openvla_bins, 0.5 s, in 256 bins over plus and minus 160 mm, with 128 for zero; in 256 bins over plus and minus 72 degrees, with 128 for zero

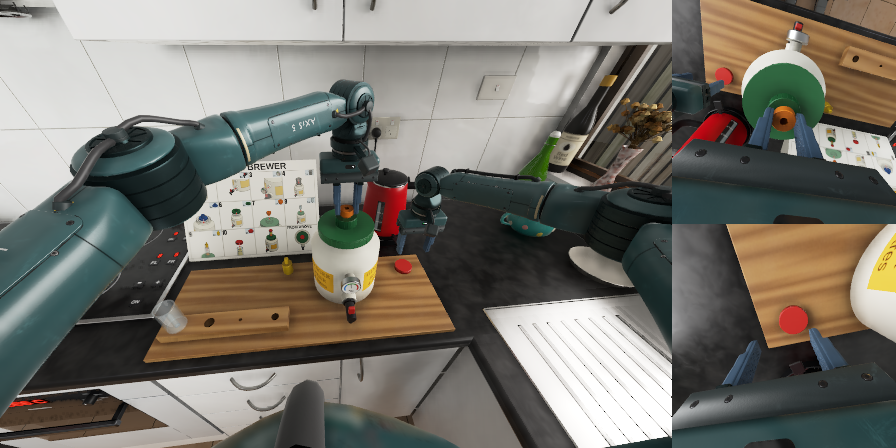R 221 68 641, 0 79 61, -99 6 -8, 69. L 24 -36 497, 0 79 61, -99 6 -9, 29. Base. Camera 533, 0 -79 -61

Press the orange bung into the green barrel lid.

128 128 128 128 128 128 159 128 139 136 128 128 128 35 128 128 128
